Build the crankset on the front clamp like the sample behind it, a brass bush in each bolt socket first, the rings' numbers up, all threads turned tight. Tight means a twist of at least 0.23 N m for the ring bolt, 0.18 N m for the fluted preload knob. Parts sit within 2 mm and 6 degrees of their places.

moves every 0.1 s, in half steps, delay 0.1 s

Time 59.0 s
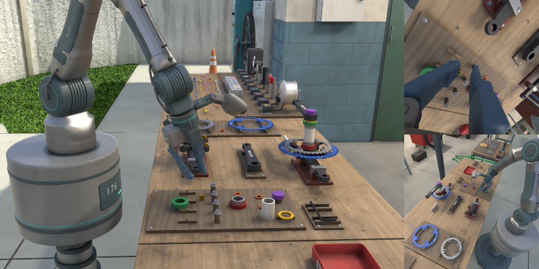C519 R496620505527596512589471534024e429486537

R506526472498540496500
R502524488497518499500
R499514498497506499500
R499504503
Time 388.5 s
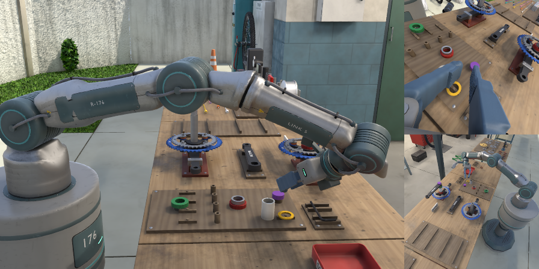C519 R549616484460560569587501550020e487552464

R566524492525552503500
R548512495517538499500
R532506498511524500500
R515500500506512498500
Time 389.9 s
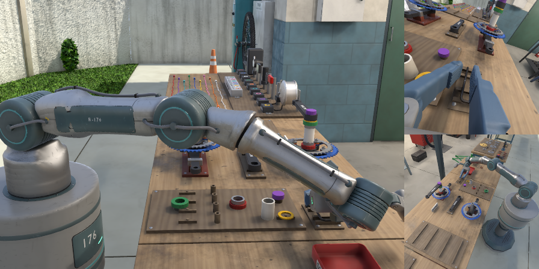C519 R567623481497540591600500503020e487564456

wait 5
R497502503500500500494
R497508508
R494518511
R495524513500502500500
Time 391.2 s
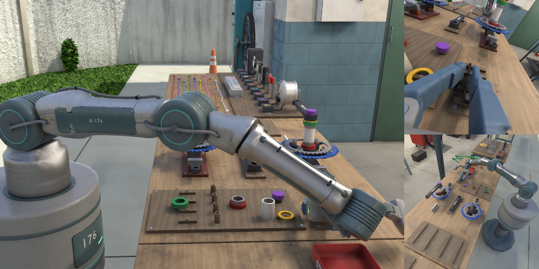C519 R567630483497540592600500503014e487566456

hold
R496498502
hold
R496498502500500500486
hold
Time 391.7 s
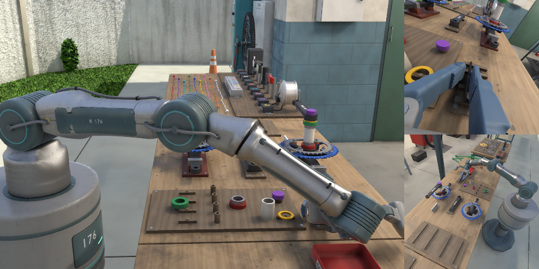C519 R567631483498540591600500503014e487566456

hold
hold
hold
hold
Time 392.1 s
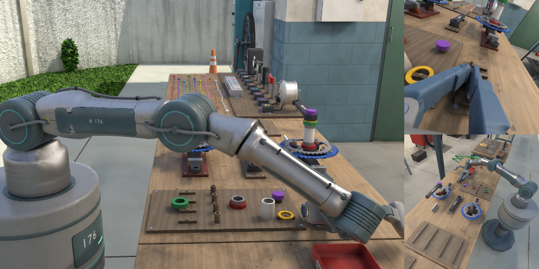C519 R566631483497540592600500503005e487566456

hold
hold
R498478501
R496460502
R496460502
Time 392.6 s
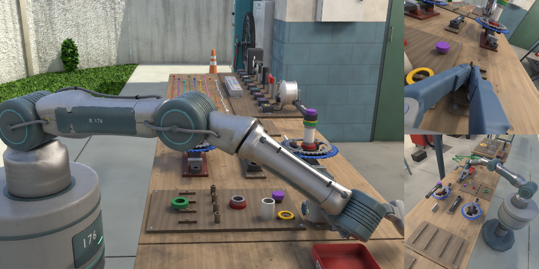C519 R567629483498540592600501502004e487565456

R493474499497498499500
R485488489491486499500
R470492476480472498500
R448496459466454492500
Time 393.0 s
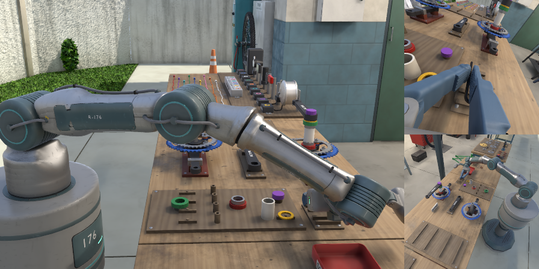C519 R565625481492545589600500509004e487562457

R430496442456440488500
R426494436451434481500
R426492438453432476500
R427490444455430469500
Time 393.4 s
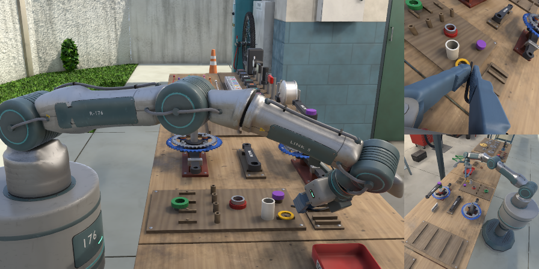C519 R554624471468567567590499544004e487558460

R427490450457428464500
R428490463463428459500
R430490473469430457500
R432488487476430452500
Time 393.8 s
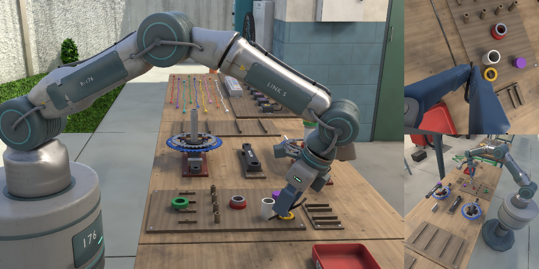C519 R537623460467592522551499586004e478526469

R431486501481430449500
R430486514489432448500
R432486524496434450500
R439488530503442455500
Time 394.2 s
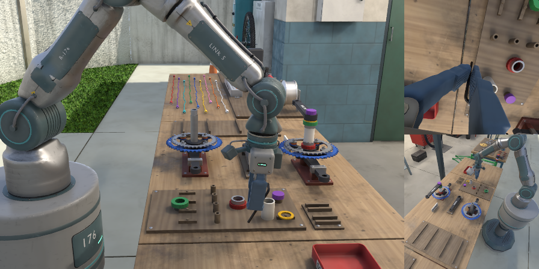C519 R525621460494600501508499600004e455498478

R446490531506450463500
R452492531508454468500
R454490530509458470500
R457490527511462474500
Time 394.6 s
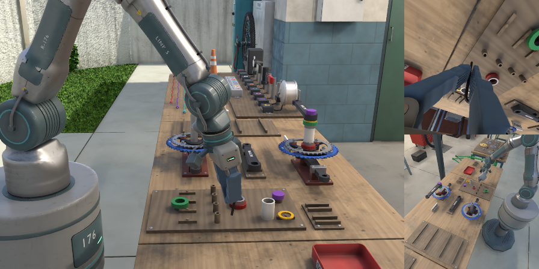C519 R512619468524597509466500594004e437486481

R467492520511470480500
R480494515509478485500
R490494508
R495496504501496497500
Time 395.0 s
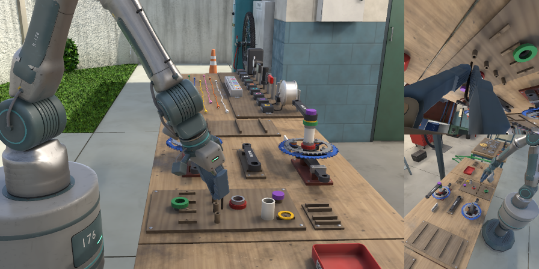C519 R506618471534592521448500586004e430483480

hold
hold
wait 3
R498500501
hold
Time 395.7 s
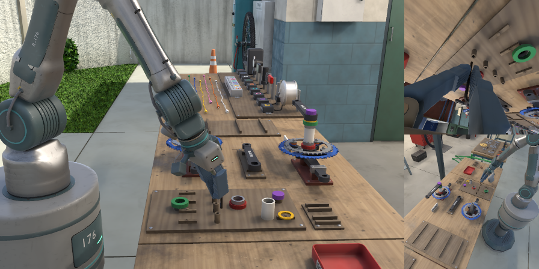C519 R506618472535591521448500585004e429483480

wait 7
R497498499
R495498498
R492500497
R492500497
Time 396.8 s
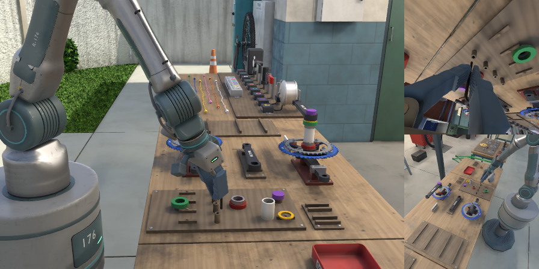C519 R506618471535591521448500585004e430483480

R491500495
R490500496
R490502496
R493502499
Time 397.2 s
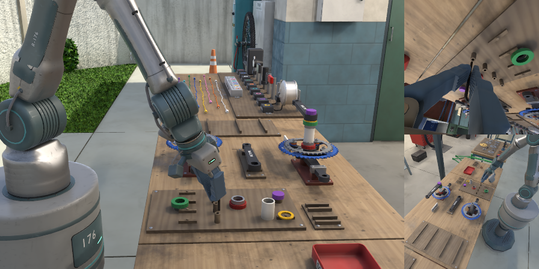C519 R504618470535591521448500585004e429483479

R496504500
R497504499
R497504499
R498502501
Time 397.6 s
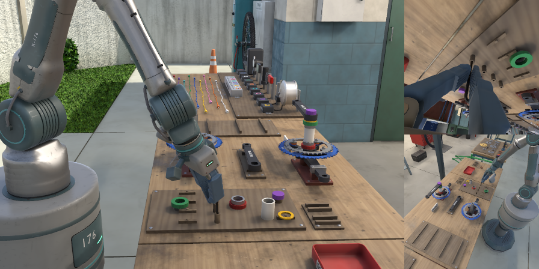C519 R503620470534591521448500585004e430483478

R498498501
hold
hold
hold
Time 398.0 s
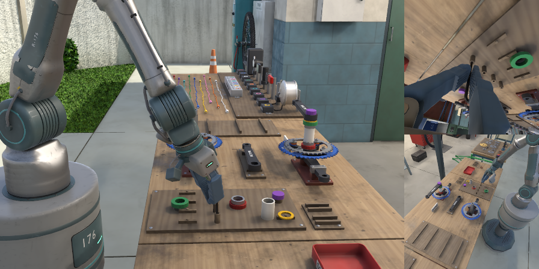C519 R503620470535591521448500585004e430483478

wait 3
R498496501
R498494501
R498494501
hold
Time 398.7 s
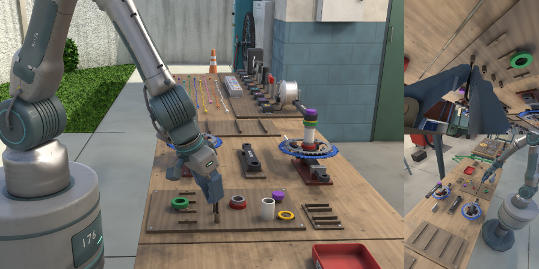C519 R503619470535591521448500585004e430483478

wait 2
R498500501
R498502501
R498502501
R498502501
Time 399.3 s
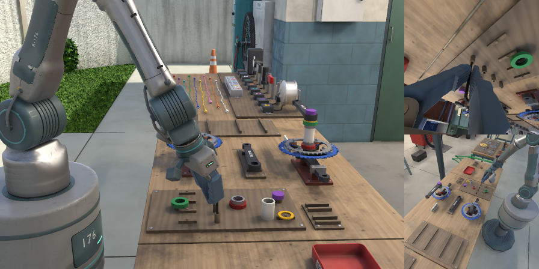C519 R503620470534591521448500585004e430483478

R498498501
hold
hold
hold
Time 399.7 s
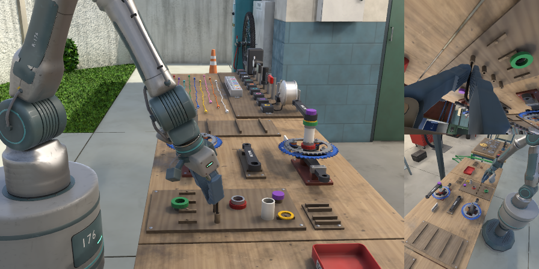C519 R503620470535591521448500585004e430483478

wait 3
R499498503
hold
hold
R496498502
hold
R497498499
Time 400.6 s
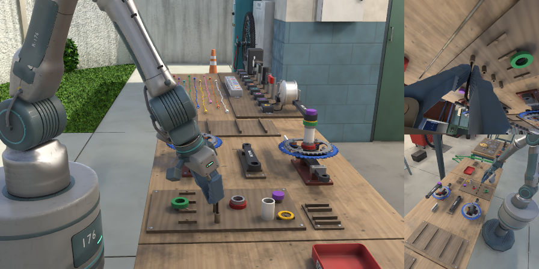C519 R503620470535591521448500585004e430483478

hold
hold
R500498500
hold
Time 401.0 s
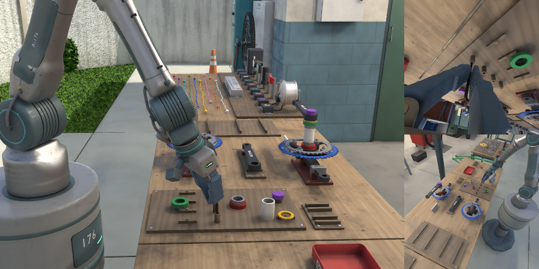C519 R503620470535591521448500585004e430483478

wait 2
R499498503
hold
R499498503
R497498503
hold
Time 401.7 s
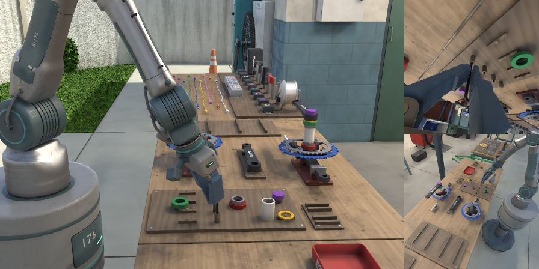C519 R503620470535591521448500585004e430483478

R496498502
R496498500
R497498497
hold
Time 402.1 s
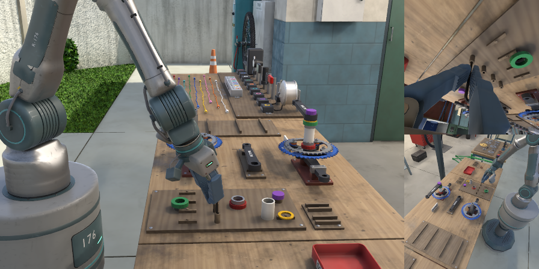C519 R503620470535591521448500585004e430483478

R499498498
hold
R500498500
R501500502
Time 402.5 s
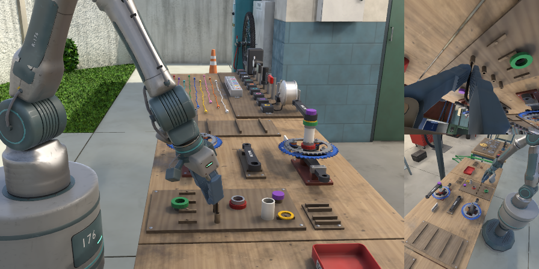C519 R503620469535591521448500585004e430483478

R499502503
R498498501
hold
hold
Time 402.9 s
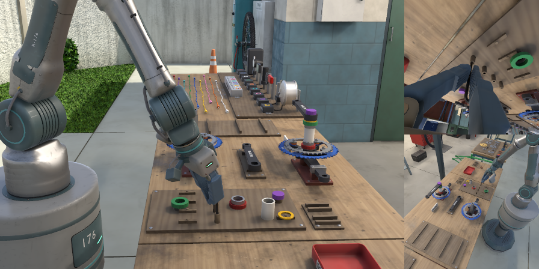C519 R503620469535591521448500585004e430483478

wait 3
R498492501
R501488502
R506488504
R510492509
